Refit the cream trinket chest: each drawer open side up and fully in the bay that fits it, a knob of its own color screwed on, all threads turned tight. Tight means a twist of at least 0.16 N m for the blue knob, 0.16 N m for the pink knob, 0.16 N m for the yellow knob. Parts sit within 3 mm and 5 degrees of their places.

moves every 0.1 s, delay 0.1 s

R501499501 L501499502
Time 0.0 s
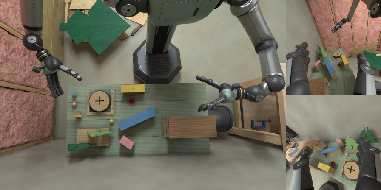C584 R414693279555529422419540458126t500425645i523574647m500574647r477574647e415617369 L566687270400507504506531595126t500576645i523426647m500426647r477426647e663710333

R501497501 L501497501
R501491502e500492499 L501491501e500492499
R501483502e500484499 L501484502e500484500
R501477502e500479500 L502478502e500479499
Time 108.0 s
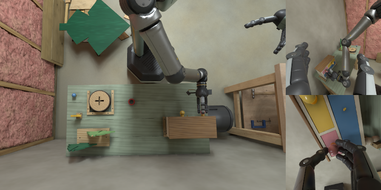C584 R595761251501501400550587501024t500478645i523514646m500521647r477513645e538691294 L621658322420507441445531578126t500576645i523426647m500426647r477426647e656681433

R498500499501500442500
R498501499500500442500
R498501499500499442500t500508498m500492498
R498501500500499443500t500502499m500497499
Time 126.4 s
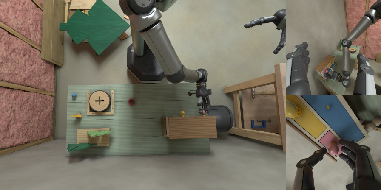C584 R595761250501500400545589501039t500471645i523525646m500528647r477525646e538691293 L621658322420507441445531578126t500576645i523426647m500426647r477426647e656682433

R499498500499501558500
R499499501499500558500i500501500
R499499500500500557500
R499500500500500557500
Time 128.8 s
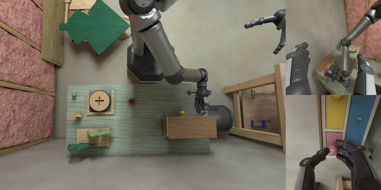C584 R595761250501501400498600501023t500481644i523514645m500522647r477514645e538691292 L621658322420507441445531578126t500576645i523426647m500426647r477426647e656682433

R499499499501500443500t500508498i500499500m500490497r500499500
R499500500501499443500e503507510
R499499500500500442500
R499499500500500443500
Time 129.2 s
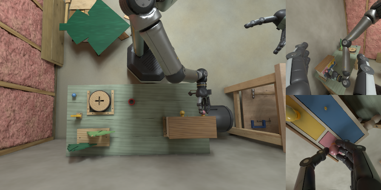C584 R594761250501501400576565502022t500481644i523513645m500521647r477514645e539692294 L621658322420507441445531578126t500576645i523426647m500426647r477426647e656682433

R499500500500500442500t500506498m500492498
R499499499500500442500t500502499m500497499
R499499500500500450500t500499500i500501500m500501500r500501500
R499499500500500489500
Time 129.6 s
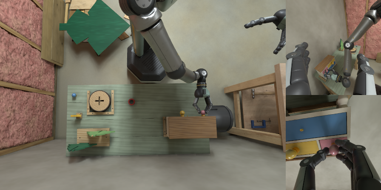C584 R595762250501501400597475500023t500480645i523513645m500521647r477513645e540698302 L621658322420507441445531578126t500576645i523426647m500426647r477426647e656681433

R498499500499500532500i500502500m500501500r500502500
R498498499499500552500t500499500i500502500m500502500r500502500
R498498499500500555500t500497500i500504500m500504500r500504500
R499498500500500554500t500493500i500509501m500506500r500509501
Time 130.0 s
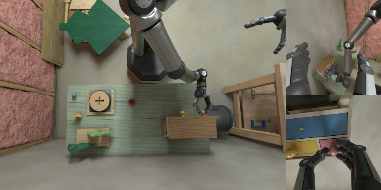C584 R594762250501500400600509501027t500479645i523515645m500523647r477515645e540695298 L621658322420507441445531578126t500576645i523426647m500426647r477426647e656681433

R498499501500500555500t500492500i500511501r500510501
R499499501500500554500t500495500m500502500r500508501
R499499500499500554500
R499499500499500554500m500499499r500503500
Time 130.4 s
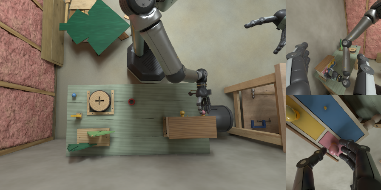C584 R595761250501501400561579501038t500472645i523524646m500528647r477524646e539692294 L621658322420507441445531578126t500576645i523426647m500426647r477426647e656682433

R499498500500500554500
R499498500500500554500i500501500
R499499500499500555500
R499500501499501554500
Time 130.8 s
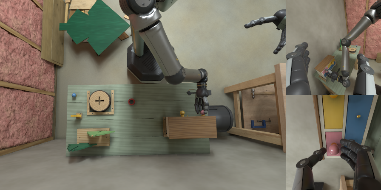C584 R595761250501501400472596501038t500471645i523526646m500527646r477527646e538691292 L621658322420507441445531578126t500576645i523426647m500426647r477426647e656682433

R499500501499501554500t500502500i500498500m500499500r500499500
R499500501500500554500t500505500i500495500m500495500r500495500
R499499500500500553500m500492500r500492500
R499499500499500554500t500505500i500495500m500494500r500496500e504503506
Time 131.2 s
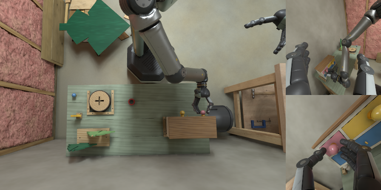C584 R595761250501501400416554500035t500473645i523525646m500526646r477526646e538692294 L621658322420507441445531578126t500576645i523426647m500426647r477426647e656682433

R498500500499500551500t500505500i500495500m500496500r500496500
R498499500500500532500t500505500i500495500m500501500r500496500
R499499501500500511500t500502499i500500499m500499500r500499500
Rt500505498i500500499m500496499r500499499
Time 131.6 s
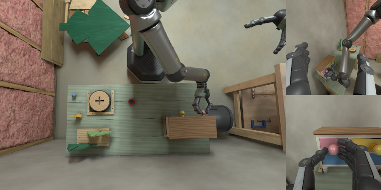C584 R595761250501501400401489499026t500478645i523519646m500522647r477520646e539693295 L621658322420507441445531578126t500576645i523426647m500426647r477426647e656682433

Rt500507497i500499499m500493498r500498499
Rt500510496i500496499m500492497r500496498
R498499499500500496500t500516494i500493498m500488496r500493498
R499499499500500491500t500518492i500492497m500486495r500492497
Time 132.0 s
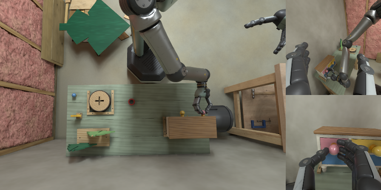C584 R595761250501501400401490499023t500482644i523516645m500523646r477515645e539693296 L621658322420507441445531578126t500576645i523426647m500426647r477426647e656682433

R499499499500500481500t500518492i500492498m500483495r500493498
R499499499501500471500t500517493m500482495r500495499
R498498499501500463500m500481495
R498498499500500458500i500498500m500480494r500498500
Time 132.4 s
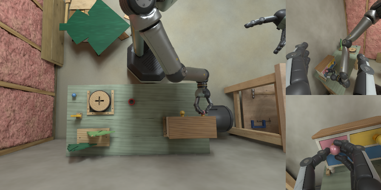C584 R595761250501501400404529500022t500484643i523508643m500524647r477509643e539692294 L621658322420507441445531578126t500576645i523426647m500426647r477426647e656682433

R498499499500500456500t500517493m500479494r500498500
R498499499501499456500
R498499499501499455500
R498499499500500457500
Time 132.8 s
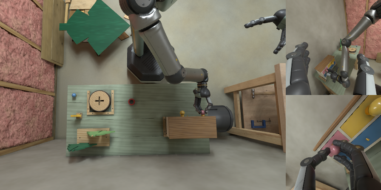C584 R595761250501501400442582501022t500484643i523507643m500524647r477507643e538691292 L621658322420507441445531578126t500576645i523426647m500426647r477426647e656682433

R498500499500500465500i500499500m500478493r500499500
R499500499500499472500
R499500499500499475500
R499500499500500476500
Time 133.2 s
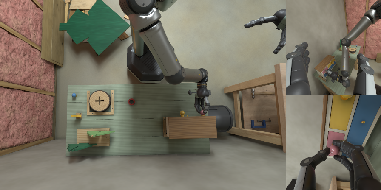C584 R595761250501501400484599501022t500484644i523507643m500524647r477506643e538690292 L621658322420507441445531578126t500576645i523426647m500426647r477426647e656682433

R499500499500500476500
R499500499500500477500
R499500499500500483500
R499500498500500488500
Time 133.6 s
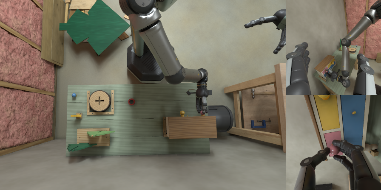C584 R595761250500501400515599501022t500483644i523507643m500523647r477506643e538691292 L621658322420507441445531578126t500576645i523426647m500426647r477426647e656682433

R498500499500499491500
R497500499500499492500
R497500498500500492500t500518492i500499499m500477492
R498500499500500491500
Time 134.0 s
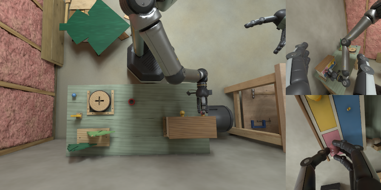C584 R595760250501501400525597501022t500484644i523506643m500523647r477506643e538690292 L621658322420507441445531578126t500576645i523426647m500426647r477426647e656682433

R498500499500500485500
R498500498500500480500
R497500498500500483500
R498500498500500488500
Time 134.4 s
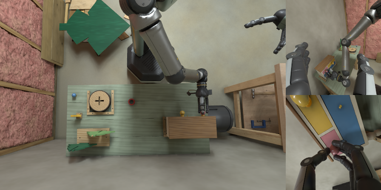C584 R594761250501501400546589501021t500484644i523505642m500523647r477506643e538690292 L621658322420507441445531578126t500576645i523426647m500426647r477426647e656682433

R498499500500500500500
hold
R499500499
hold
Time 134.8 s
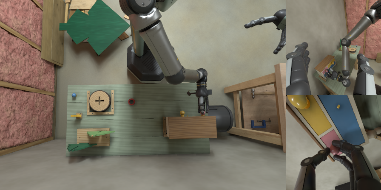C584 R594760250501501400547588502021t500484644i523505642m500523647r477506643e538690292 L621658322420507441445531578126t500576645i523426647m500426647r477426647e656682433

hold
Rt500516494i500500501m500480494r500499500
Rt500508497m500489497
R499501499t500500499i500500499m500499500r500501500
R499502499t500499500i500500499m500501500
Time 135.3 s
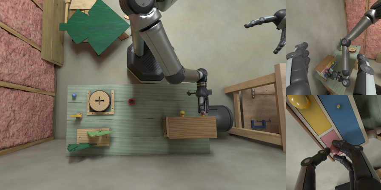C584 R594760250501501400547588502022t500484644i523505643m500523647r477505643e538690292 L621658322420507441445531578126t500576645i523426647m500426647r477426647e656682433

R499503500i500501500r500502500
R498502502t500500499i500502500m500501500r500502500
R498501504t500500499i500503500m500502500r500502500
R498501509t500497499i500508501m500505500r500507501
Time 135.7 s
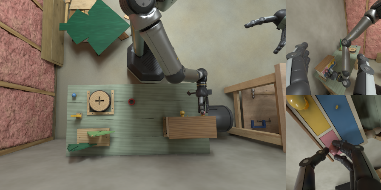C584 R594761251501501400547588501026t500480644i523506642m500524647r477507643e538691293 L621658322420507441445531578126t500576645i523426647m500426647r477426647e656682433

R499500514t500491500i500516503m500508499r500516502
R499499511t500486500i500520504m500510499r500520503
Rt500489501i500517504m500507500r500516503
Rt500494501i500511502m500503500r500510502
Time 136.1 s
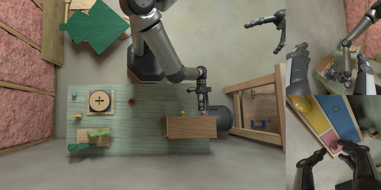C584 R594762255501501400547588502046t500469644i523525646m500534646r477526646e539691294 L621658322420507441445531578126t500576645i523426647m500426647r477426647e656682433

Rr500505501
R498498502m500498500
R495496511502500501500m500497500
R490494521505500503500i500501500m500497500r500501500
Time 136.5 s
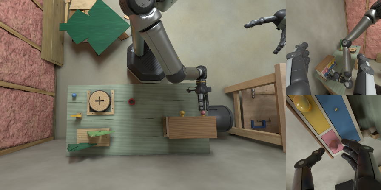C584 R594761255501501400547588502048t500467645i523530646m500534647r477530647e539691294 L621658322420507441445531578126t500576645i523426647m500426647r477426647e656682433

R479498524511500507500
R467504522517500510500t500501500i500499500r500499500
R456510514521499513500i500499500m500498500r500499500
R449516507524498514500
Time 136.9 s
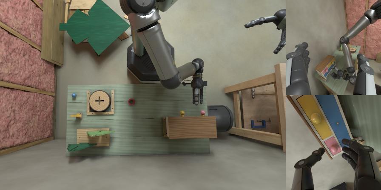C584 R584762265501522402536591520046t500468645i523530646m500532647r477530647e532688286 L621658322420507441445531578126t500576645i523426647m500426647r477426647e656682433

R446520500524497515500
R446522497522495514500
R445521496520494513500
R444519496517493512500
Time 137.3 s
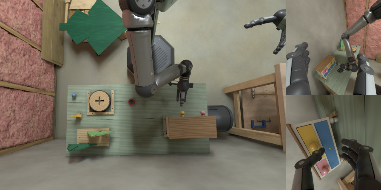C584 R558773266497557418512582557044t500468645i523530646m500530647r477530647e496688276 L621658322420507441445531578126t500576645i523426647m500426647r477426647e656682433

R444515496514493511500
R442512496512493510500
R442509496510493509500
R440506496509494509500
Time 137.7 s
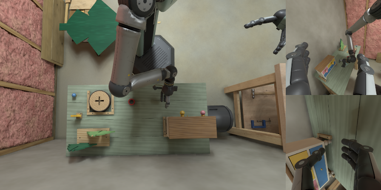C584 R533779264495571430493570571044t500468645i523530646m500530647r477530647e469683278 L621658322420507441445531578126t500576645i523426647m500426647r477426647e656682433

R440502497507494508500e448480513
R442499497506494507500e455473510
R442496498506495506500
R441493498505496506500
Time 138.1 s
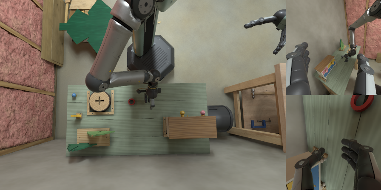C584 R507779262493578437479560577044t500468645i523530646m500530647r477530647e448671282 L620658322420507441445531578126t500576645i523426647m500426647r477426647e656682433

R442492499504496506500
R441491499504496506500
R443490501505496506500
R441490501506495506500
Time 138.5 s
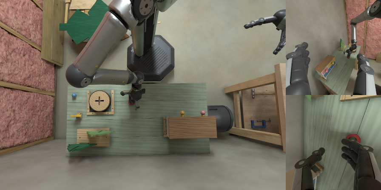C584 R482775262489581442469553579044t500468645i523530646m500530647r477530647e437654285 L620658322420507441445531578126t500576645i523426647m500426647r477426647e656682433

R441491503506494506500
R441491504506493506500
R442492505507492505500
R442493506508492505500
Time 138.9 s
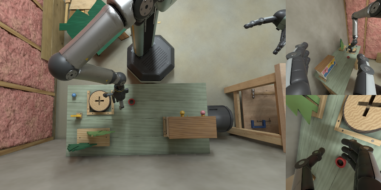C584 R456772263488585449457542580044t500468645i523530646m500530647r477530647e432638289 L620658322420507441445531578126t500576645i523426647m500426647r477426647e656682433

R441494508509490505500
R441495510510489505500
R442496511511488504500
R443496512512487503500
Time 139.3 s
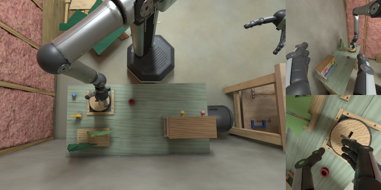C584 R431770267490591461442526577044t500468645i523530646m500530647r477530647e431627291 L620658322420507441445531578126t500576645i523426647m500426647r477426647e656682432

R443497514512485503500
R443499515513484502500
R443501515513484501500
R444503515513484500500
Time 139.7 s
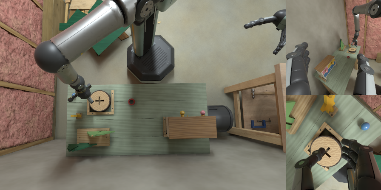C584 R409770272494597475426512566044t500468645i523530646m500530647r477530647e431626291 L620658322420507441445531578126t500576645i523426647m500426647r477426647e656682432

R448506513513484499500
R452508511512485499500
R462511508510488499500
R472513505507491499500
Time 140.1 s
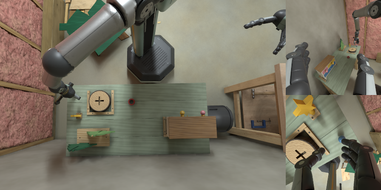C584 R385774278500600495412502547044t500468645i523530646m500530647r477530647e431640290 L620658322420507441445531578126t500576645i523426647m500426647r477426647e656681432

R483512502505494500500
R491509501503497500500
R496505500
R499501501
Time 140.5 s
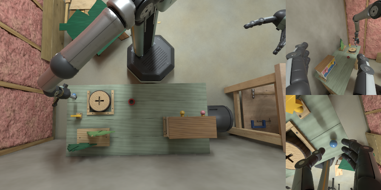C584 R380779278501600500409501542044t500468645i523530646m500530647r477530647e430650291 L620658322420507441445531578126t500576645i523426647m500426647r477426647e656681433

hold
hold
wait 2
R501499501
R502499502500499500500
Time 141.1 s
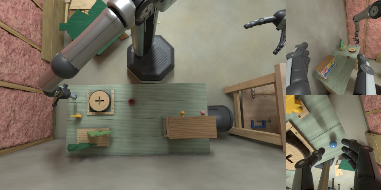C584 R380779278501600500409501542044t500468645i523530646m500530647r477530647e430649291 L620658322420507441445531578126t500576645i523426647m500426647r477426647e656681432

R501499502
hold
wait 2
R500506503
R501514503499500501500
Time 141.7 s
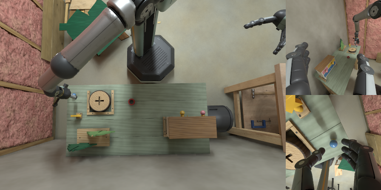C584 R380779279501600500409501541044t500468645i523530646m500530647r477530647e430650291 L620658322420507441445531578126t500576645i523426647m500426647r477426647e656681432

R502519503
R501519502t500502500i500499500m500498500r500498500
R500517502t500505500i500495500m500495500r500495500
R500513501t500509500i500492500m500491500r500491500
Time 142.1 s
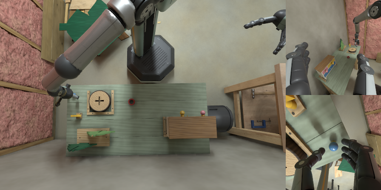C584 R381787279500600500409500541043t500469645i523529646m500529647r477529647e431659293 L620658322420507441445531578126t500576645i523426647m500426647r477426647e656681432

R500507501t500511500i500489500m500489500r500489500
Rt500512500i500489500m500489500r500489500
Rt500503499i500499500m500498499r500498499
Rt500505498i500499499m500497498r500499499
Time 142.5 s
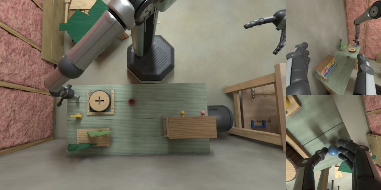C584 R381790279500600499409500541024t500478645i523518647m500520647r477517647e431661294 L620658322420507441445531578126t500576645i523426647m500426647r477426647e656681432

R500497501t500506497i500500499m500496498r500500499
R502490501
R506481500499500501500t500506499i500498500m500493499r500498500
R516475497497500502500t500505499
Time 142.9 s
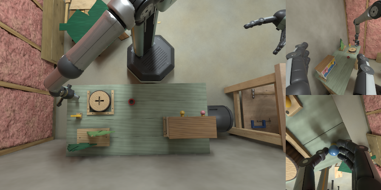C584 R381788279500600499409500541024t500480644i523518646m500522647r477518646e431655292 L620658322420507441445531578126t500576645i523426647m500426647r477426647e656681432

R527473495496499502500m500492498r500498500
R539476493494499502500t500505499i500498500m500491498
R548481491493499503500r500498500e498457503
R554485489493498504500e498465505
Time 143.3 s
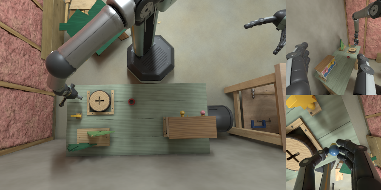C584 R392778276496600493409500541024t500480644i523517646m500522647r477516646e431639290 L620658322420507441445531578126t500576645i523426647m500426647r477426647e656681433

R557489488492498504500e499474505
R558492488492499504500t500507498i500499500
R560495487492499504500
R559496487492499505500
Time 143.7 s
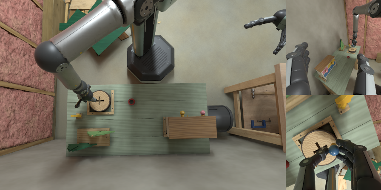C584 R417773270490598481408498538023t500480645i523515646m500521647r477514646e430627292 L620658322420507441445531578126t500576645i523426647m500426647r477426647e656681432

R561498487491499505500m500490497r500499500
R561499487491498505500
R560500488491498505500
R560501489491497505500
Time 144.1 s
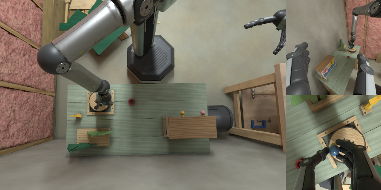C584 R446773263483593467407496536023t500480645i523515646m500522647r477514646e432633289 L620658322420507441445531578126t500576645i523426647m500426647r477426647e656681432

R561502489491496505500
R560504490491496506500
R561506491491495507500
R560508491491493508500
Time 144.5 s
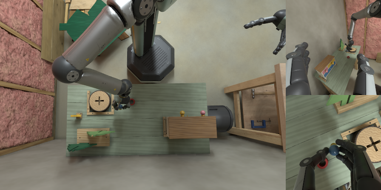C584 R469774258479587455406493532023t500480645i523515646m500522647r477513646e436647285 L620658322420507441445531578126t500576645i523426647m500426647r477426647e656681432

R561510493491491508500
R558513495492490509500e546558491
R558515497492489510500
R559516499492487511500
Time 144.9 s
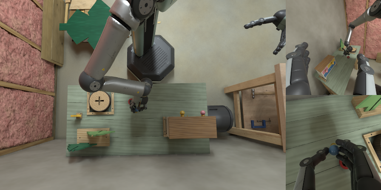C584 R498779253475576440403483519023t500480645i523515646m500522647r477513646e457677280 L620658322420507441445531578126t500576645i523426647m500426647r477426647e656682433

R557516502492487512500
R559513505491486513500
R559508507489485513500
R560502510487485513500
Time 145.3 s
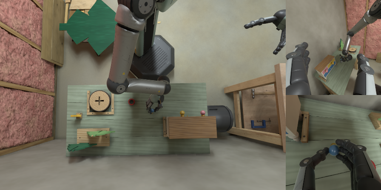C584 R524785253476563426406467502023t500480645i523515646m500522647r477513646e481695283 L621658322420507441445531578126t500576645i523426647m500426647r477426647e656682433

R558496511485485513500
R557492513483484513500
R556488514480484513500
R552487511479486512500
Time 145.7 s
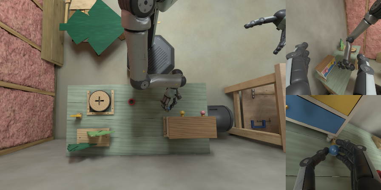C584 R551783257486540409415448491023t500480645i523515646m500522647r477513646e507704290 L621658322420507441445531578126t500576645i523426647m500426647r477426647e656682433

R548489507478487512500
R540492499480489511500
R530495492484492509500
R516499488490496506500
